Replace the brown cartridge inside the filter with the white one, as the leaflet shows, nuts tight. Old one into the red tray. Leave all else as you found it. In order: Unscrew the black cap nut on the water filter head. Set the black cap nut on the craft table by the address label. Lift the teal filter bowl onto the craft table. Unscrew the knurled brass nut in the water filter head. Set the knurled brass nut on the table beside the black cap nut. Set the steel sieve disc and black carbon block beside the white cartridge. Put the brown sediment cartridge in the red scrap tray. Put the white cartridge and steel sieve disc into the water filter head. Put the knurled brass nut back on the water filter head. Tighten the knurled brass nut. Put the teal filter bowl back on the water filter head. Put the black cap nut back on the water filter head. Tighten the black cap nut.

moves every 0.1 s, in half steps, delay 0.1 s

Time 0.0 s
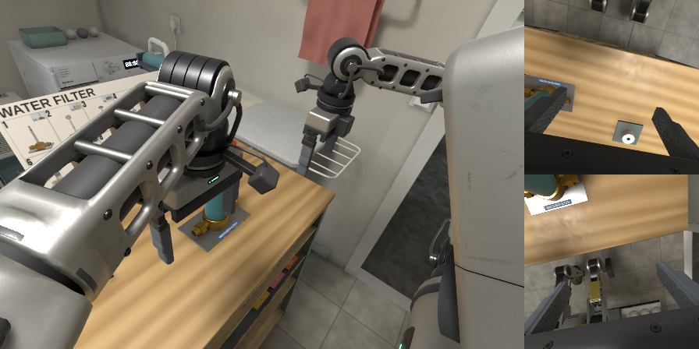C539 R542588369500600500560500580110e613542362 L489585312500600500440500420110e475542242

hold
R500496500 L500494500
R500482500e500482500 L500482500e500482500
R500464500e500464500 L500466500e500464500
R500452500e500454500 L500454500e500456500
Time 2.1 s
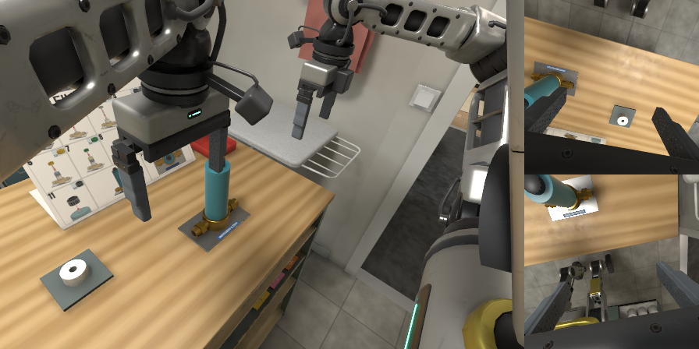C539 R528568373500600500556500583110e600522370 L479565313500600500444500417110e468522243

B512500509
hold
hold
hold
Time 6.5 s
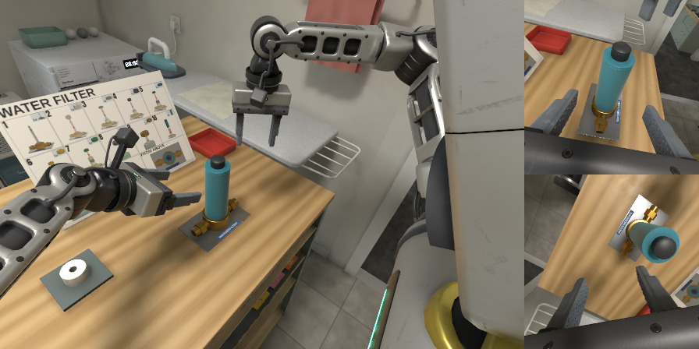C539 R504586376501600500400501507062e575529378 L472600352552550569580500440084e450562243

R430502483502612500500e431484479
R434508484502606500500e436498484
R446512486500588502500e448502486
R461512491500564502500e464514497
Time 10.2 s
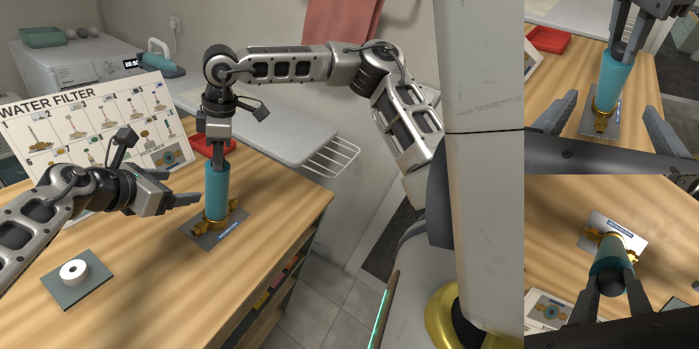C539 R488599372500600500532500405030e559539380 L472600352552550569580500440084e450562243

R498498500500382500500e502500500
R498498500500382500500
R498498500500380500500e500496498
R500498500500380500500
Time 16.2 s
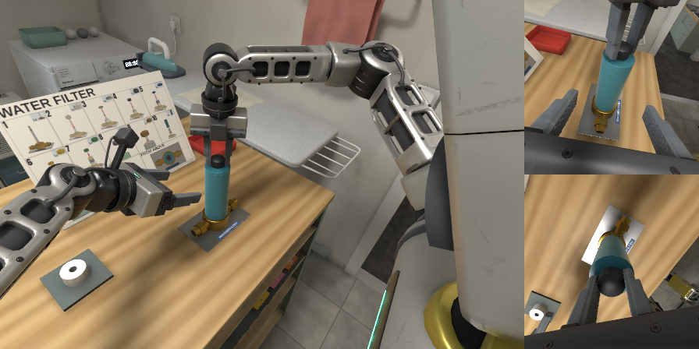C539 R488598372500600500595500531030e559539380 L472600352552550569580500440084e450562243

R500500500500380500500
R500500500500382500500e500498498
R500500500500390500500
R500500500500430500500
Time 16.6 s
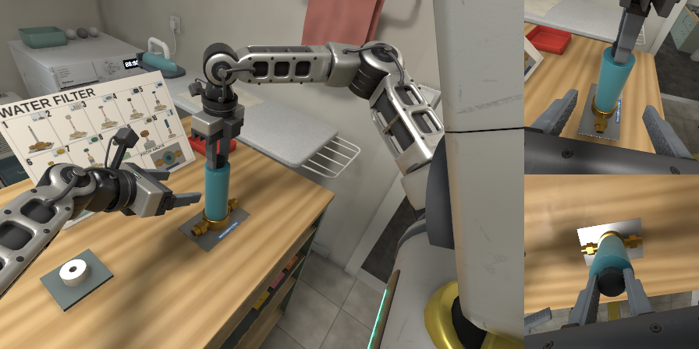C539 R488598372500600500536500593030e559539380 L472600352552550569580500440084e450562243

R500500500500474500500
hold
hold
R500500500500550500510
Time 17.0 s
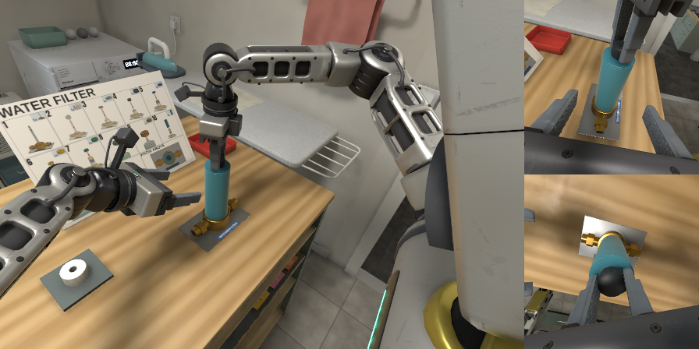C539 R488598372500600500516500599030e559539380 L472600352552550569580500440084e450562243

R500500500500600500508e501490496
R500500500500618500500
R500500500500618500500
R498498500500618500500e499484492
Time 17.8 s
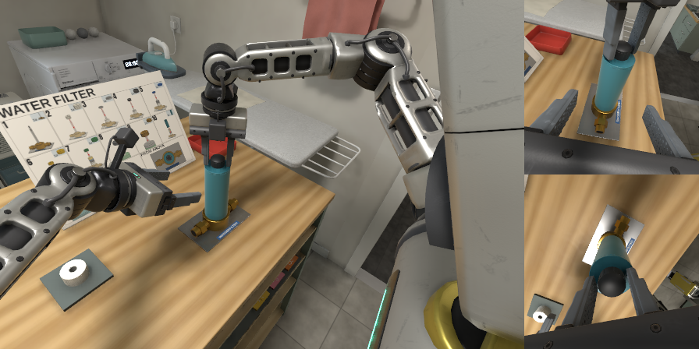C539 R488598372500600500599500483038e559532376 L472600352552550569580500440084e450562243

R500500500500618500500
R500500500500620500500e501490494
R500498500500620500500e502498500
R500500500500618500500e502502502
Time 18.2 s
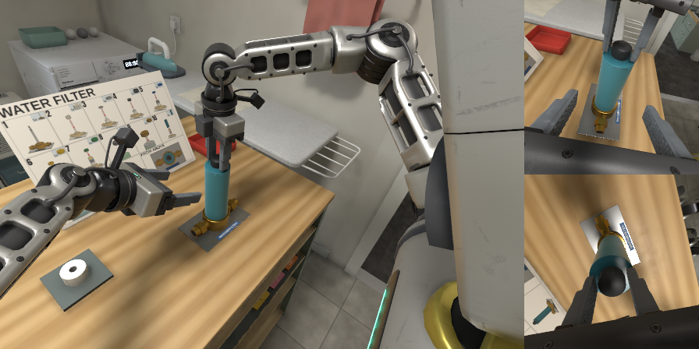C539 R488598372500600500549500413038e559530375 L472600352552550569580500440084e450562243

R500500502500618500500e500500500
R500500500500618500500e500500500
R500500500500620500500e500500500
R500500500500620500500e500500500
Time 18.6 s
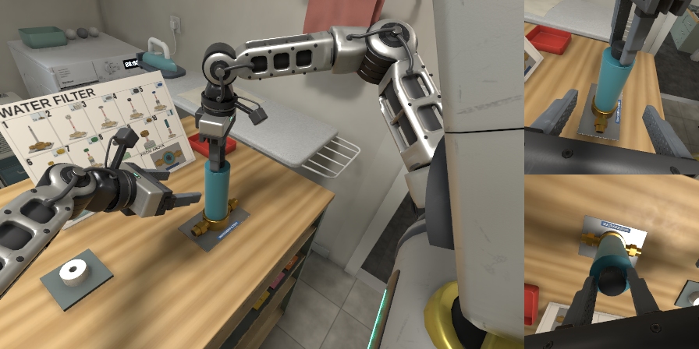C539 R488598372500600500463500407038e559530375 L472600352552550569580500440084e450562243

R500500500500618500500e500500500
R500500500500618500500e500500500
R500500500500620500500e500500500
R500500500500620500500e500500500
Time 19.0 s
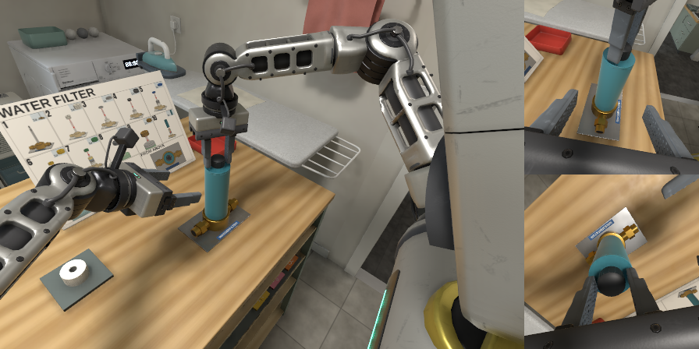C539 R488598372500600500405500470038e559530375 L472600352552550569580500440084e450562243

R500500500500618500500e500500500
R500500500500618500500e498500500
R500500500500602500461e500502500
R500500500500520500500
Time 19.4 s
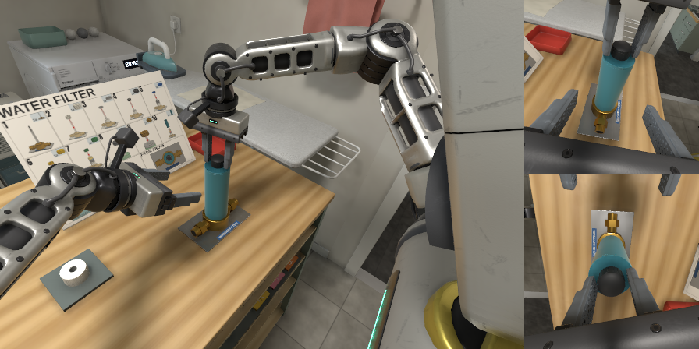C539 R488598372499600500416499554038e559530375 L472600352552550569580500440084e450562243

R500500500500432500500e502516511
R500500500500390500500
R500500500500382500500e501522514
R500500500500380498500
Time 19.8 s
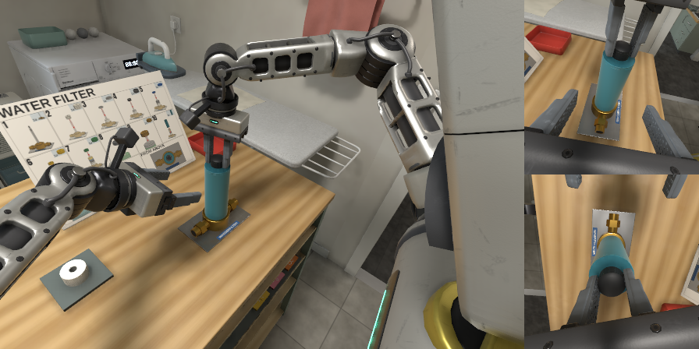C539 R488598372499600500401499510030e559534377 L472600352552550569580500440084e450562243

R500500500500380500500e500520510
R500500500500380500500
R500500500500382500500e499518508
R500500500500382500500
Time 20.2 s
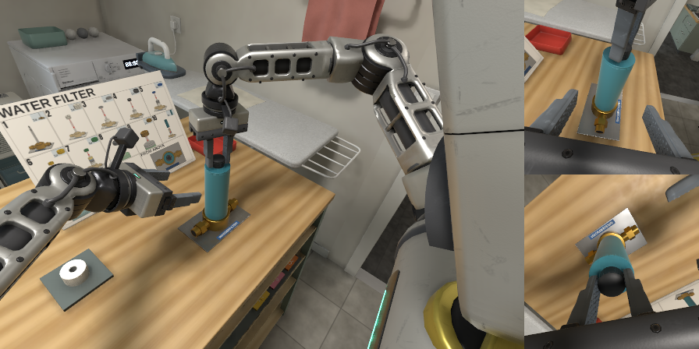C539 R488598372500600500430500429030e559538379 L472600352552550569580500440084e450562243

R500500500500380500500e499516508
R500500500502380500500e500504502
R500500500502382500500
R500500500500382500500
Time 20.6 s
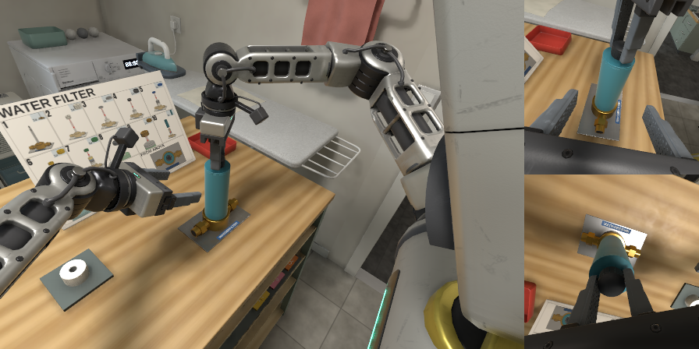C539 R488598372500600500511500401030e559539380 L472600352552550569580500440084e450562243

R500500500500380500500e500496498
R500500500502380500500
R500500500500380500500
R500500500500380502500e502500500
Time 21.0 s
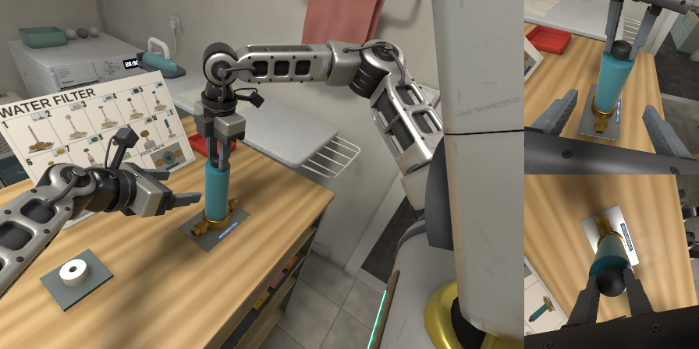C539 R488598372500600500584500446030e559539380 L472600352552550569580500440084e450562243

R500500500500382502500
R500500500500382500500
R500500500500380502500e500498500
R500500500500380502500
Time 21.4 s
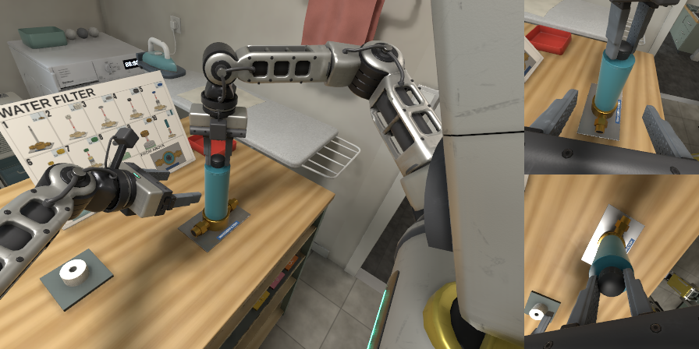C539 R488598372500600500595500531030e559539380 L472600352552550569580500440084e450562243

R500500500500380502500
R500500500500382500500e500500500
R500500500500390502500
R500500500500430502500
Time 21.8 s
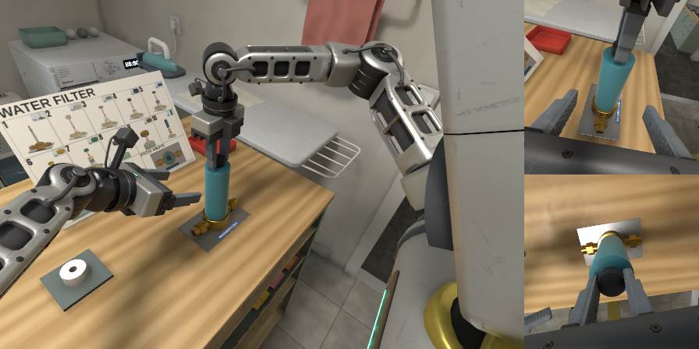C539 R488598372500600500536500593030e559539380 L472600352552550569580500440084e450562243

R500500500500474500500
hold
hold
R500500500500550500510
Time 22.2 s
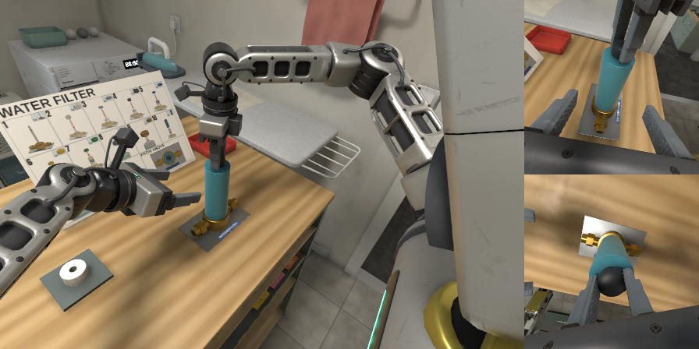C539 R488598372500600500516500599030e559540380 L472600352552550569580500440084e450562243

R500500500500598500508
R500500500500618500500e501486494
R500500500500618500500
R500500500500618500500
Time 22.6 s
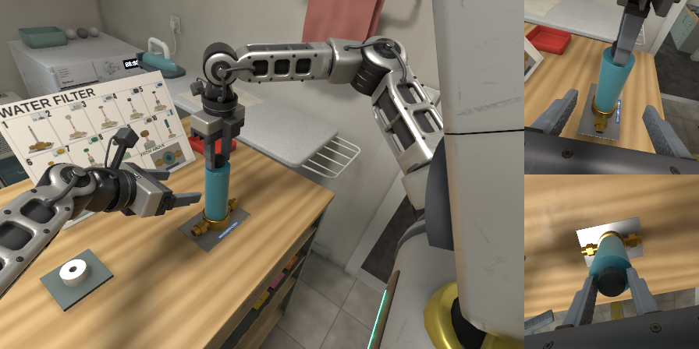C539 R488598372500600500575500566038e559536378 L472600352552550569580500440084e450562243

R498498500500620502500e499484492
R498498500500620502500
R500500500500618500500
R500500500500618500500
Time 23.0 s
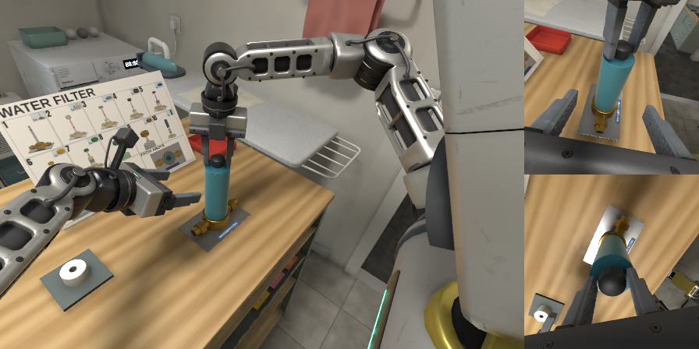C539 R488598372500600500599500483038e559532376 L472600352552550569580500440084e450562243

R500500500500620500500e500486490
R502500500498620500500e501496496
R502500500500618500500e500498500
R500500500500618500500e500498500
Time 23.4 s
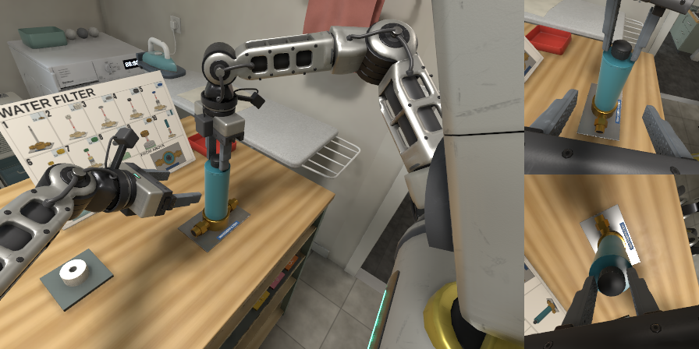C539 R488598372500600500549500413038e559530375 L472600352552550569580500440084e450562243

R498500500500620500500e500500500
R500500502500620500500e500502500
R500500500500618500500e500500500
R500500500500618500500e500500500
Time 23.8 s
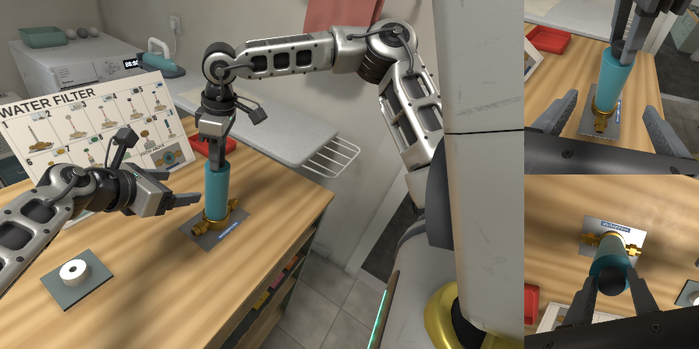C539 R488598372500600500463500407038e559530375 L472600352552550569580500440084e450562243

R500500500500618500500e500500500
R500500500500620500500e500500500
R500500500500620500500e500500500
R500500500500618500500e500500500
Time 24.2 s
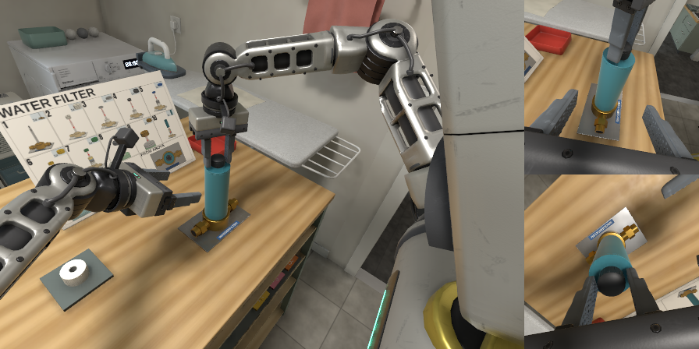C539 R488598372500600500404500470038e559530375 L472600352552550569580500440084e450562243

R500500500500618500500e500500500
R500500500500620500500e500500500
R500500500500604500461e500502502
R500500500500520500500
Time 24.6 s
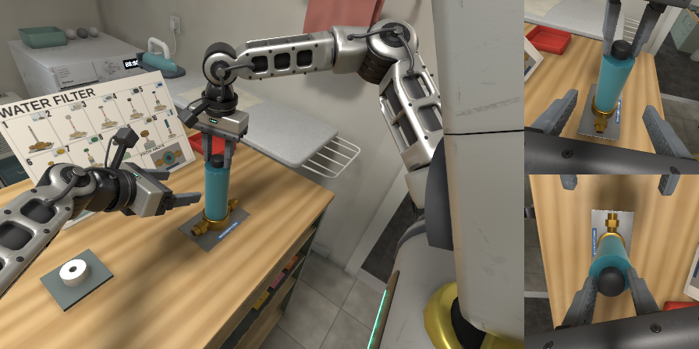C539 R488598372500600500416499554038e559530375 L472600352552550569580500440084e450562243

R500500500500432500500
R500500500498390500500e502522513
R500500500500380500500
R500500500500380500500e500522512
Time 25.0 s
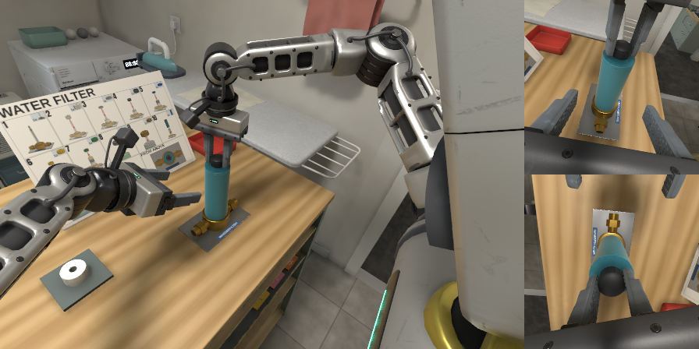C539 R488598372499600500401499510030e559533377 L472600352552550569580500440084e450562243

R500500500500380500500
R500500500500382500500e500520510
R500500500502382500500
R500500500502380500500e499518508
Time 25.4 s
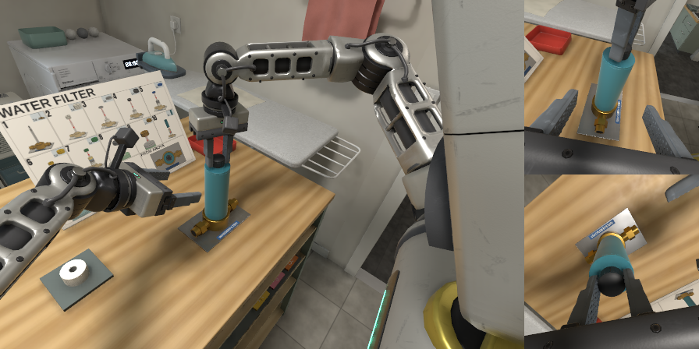C539 R488598372500600500429499429030e560537379 L472600352552550569580500440084e450562243

R500500500500380500500
R500500500500382500500e498500500
R500500500502382500500
R500500500502380500500
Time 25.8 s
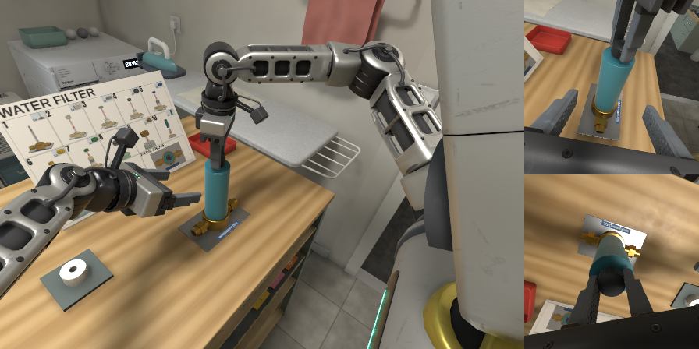C539 R488598372500600500510500401030e559539380 L472600352552550569580500440084e450562243

R500500500502380500500e500498500
R500500500502380500500
R500500500502380500500
R500500500500382502500e502498498
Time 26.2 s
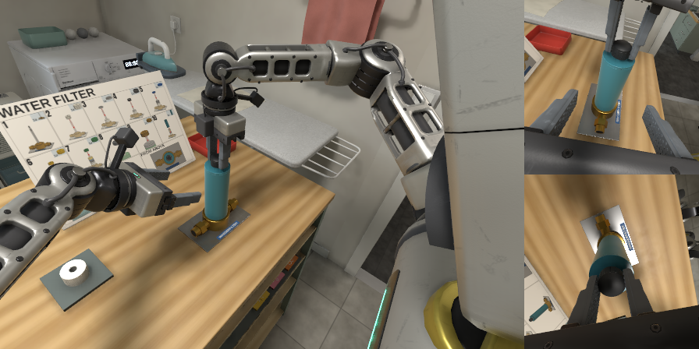C539 R488598372500600500584500446030e559539380 L472600352552550569580500440084e450562243

R500500500500382502500
R500500500502380502500
R500500500500380502500e502502502
R500500500500380502500
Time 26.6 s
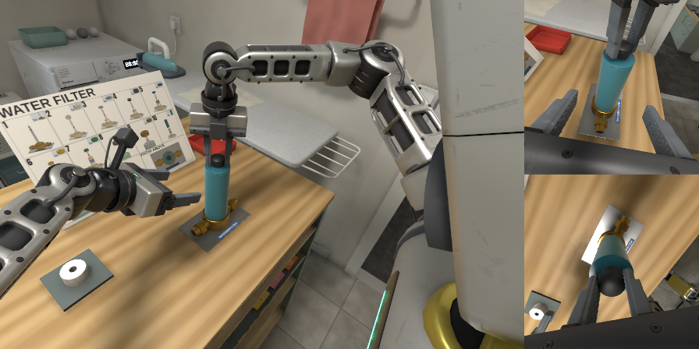C539 R488598372500600500595500531030e559539380 L472600352552550569580500440084e450562243

R500500500500380502500e502498500
R500500500500382502500
R500500500500390502500
R500500500500430502500
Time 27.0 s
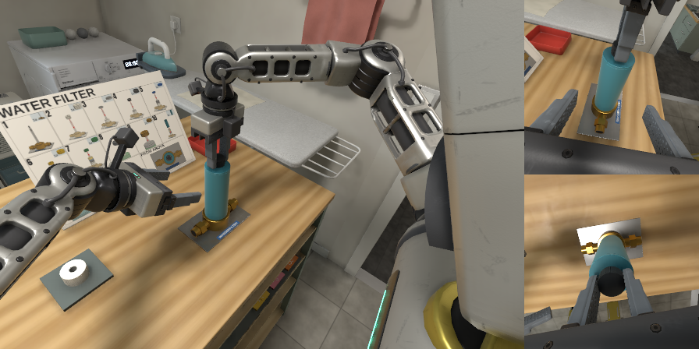C539 R488598372500600500536500593030e559539380 L472600352552550569580500440084e450562243

R500500500500474502500
hold
hold
R500500500498550500510
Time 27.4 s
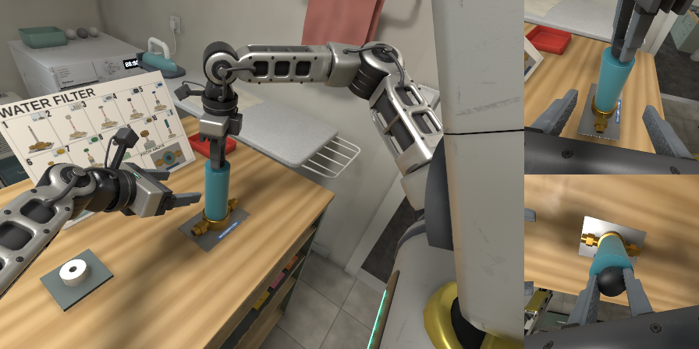C539 R488598372500600501516500599030e559540380 L472600352552550569580500440084e450562243

R500500500498600500509
R500500500500618502500
R500500500500618502500e501486494
R498500500500618500500
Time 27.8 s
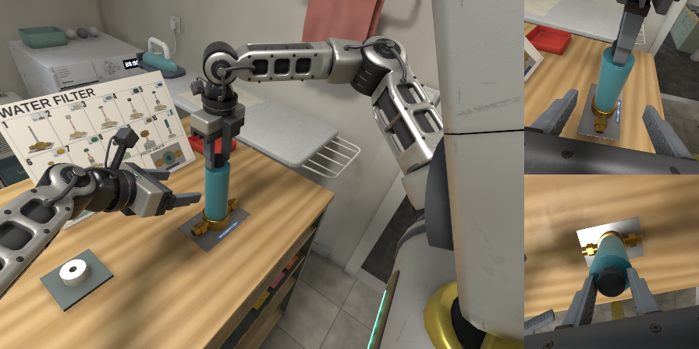C539 R488598372500600500575500566039e560536378 L472600352552550569580500440084e450562243

R500500500500618500500
R500498500500620500500e499484492
R500500500498620500500
R500500500500618500500
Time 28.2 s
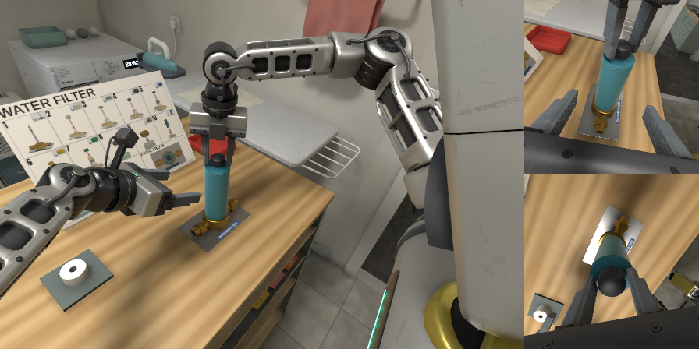C539 R488598372500600500599500483039e559532376 L472600352552550569580500440084e450562243

R500500500500618500500e498482487
R500500500500620500500e501492494
R500500500500620500500e500498498
R500500500500618500500e500498500
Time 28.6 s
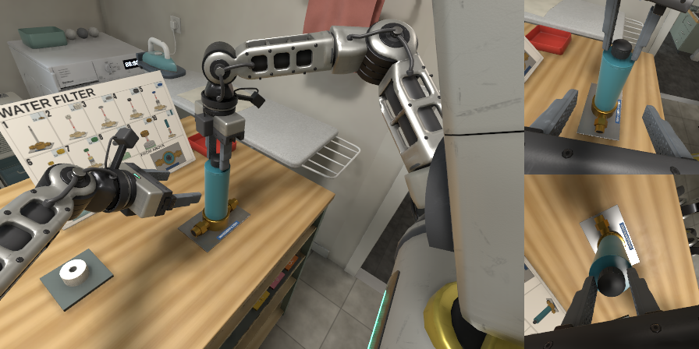C539 R488598372500600500558500419039e559530375 L472600352552550569580500440084e450562243

R500500500500618500500e500500500
R500500500500620500500e500500500
R500500500500620500500e500500500
R500500500500618500500e500500500
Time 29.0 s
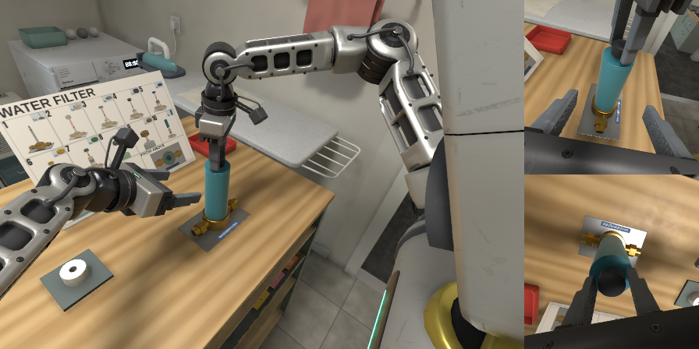C539 R488598372500600500463500407039e559530374 L472600352552550569580500440084e450562243

R500500500500618500500e500500500
R500500500500620500500e500500500
R500500500500620500500e500500500
R500500500500618500500e500500500
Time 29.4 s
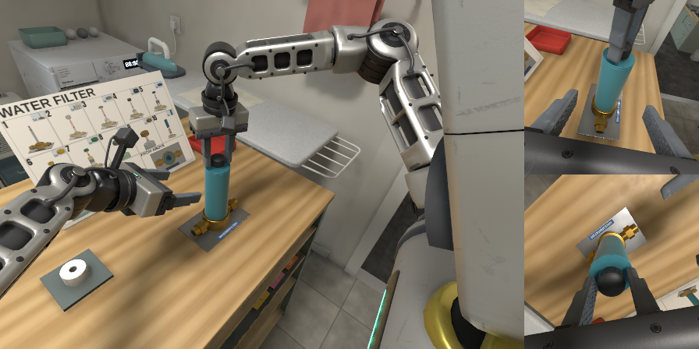C539 R488598372500600500404500471039e559530374 L472600352552550569580500440084e450562243

R500500500500602500461e500502502
R500500500500520500500
R500500500500432500500
R500500500500390500500e502522513
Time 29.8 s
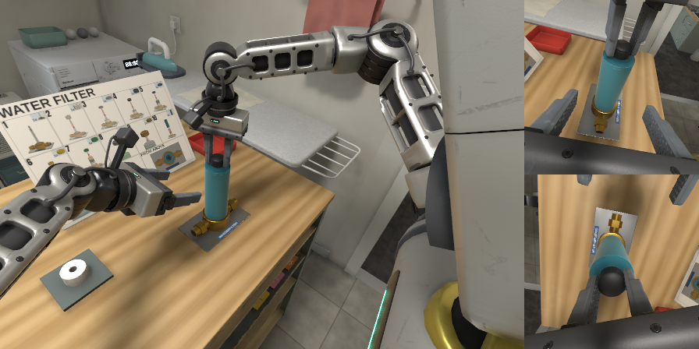C539 R488598372499600500400499509030e559531375 L472600352552550569580500440084e450562243

R500500500500382500500
R500500500500380500500e500522512
R500500500500380500500
R500500500500380500500e500520510
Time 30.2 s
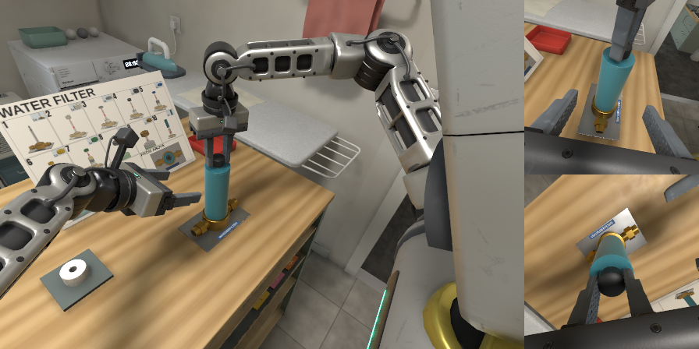C539 R488598372500600500430500429030e559536378 L472600352552550569580500440084e450562243

R500500500502380500500
R500500500502382500500
R500500500500382500500e499516508
R500500500500380500500e499506504
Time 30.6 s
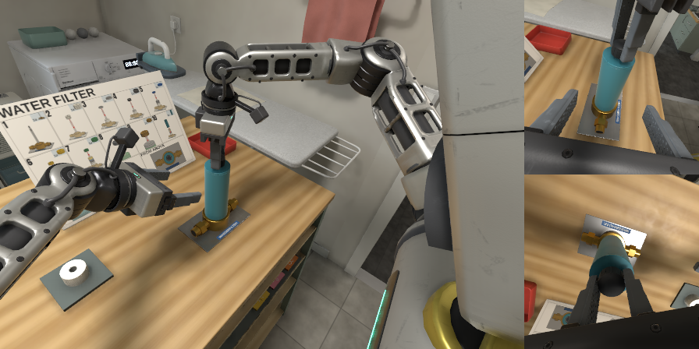C539 R488598372500600500511500401030e559539380 L472600352552550569580500440084e450562243

R500500500502380500500
R500500500502380500500
R500500500500382502500e502498498
R500500500500382502500
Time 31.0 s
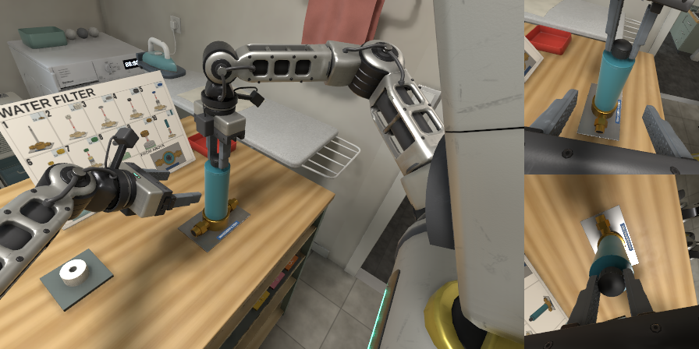C539 R488598372500600500584500446030e559539380 L472600352552550569580500440084e450562243

R500500500500380502500
R500500500500380502500e500498500
R500500500500382502500
R500500500500382502500
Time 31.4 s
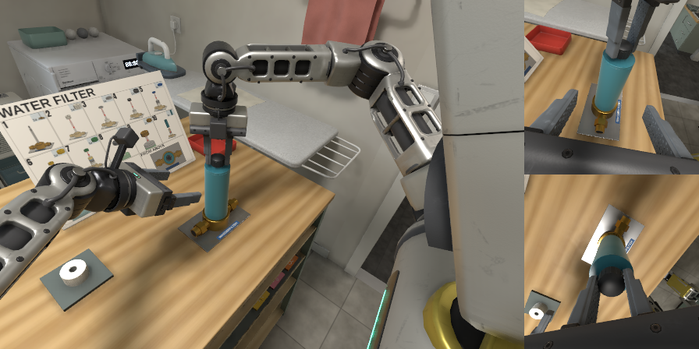C539 R488598372500600500595500531030e559539379 L472600352552550569580500440084e450562243

R500500500500380502500e502500500
R500500500500380502500
R500500500500388502500
R500498500500430500500
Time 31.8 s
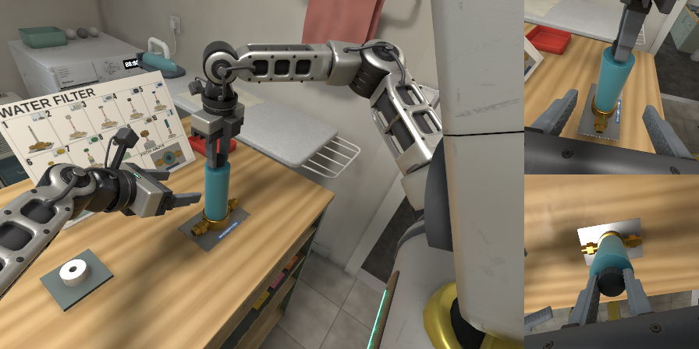C539 R488597372499600500536500593030e560539380 L472600352552550569580500440084e450562243

R500496500
hold
R500496500500500500500
hold
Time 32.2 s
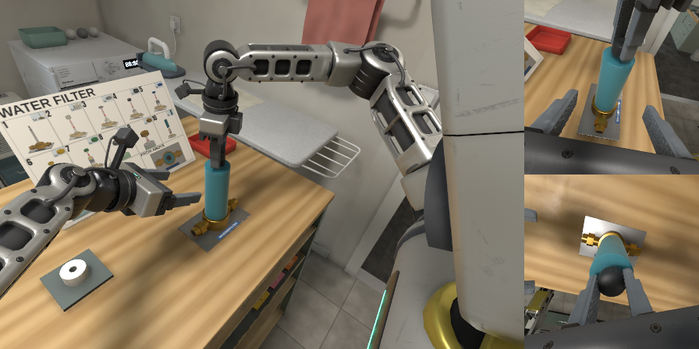C539 R488597372500600500516500599030e560539380 L472600352552550569580500440084e450562243

hold
R500482500
R500462500
R498454500
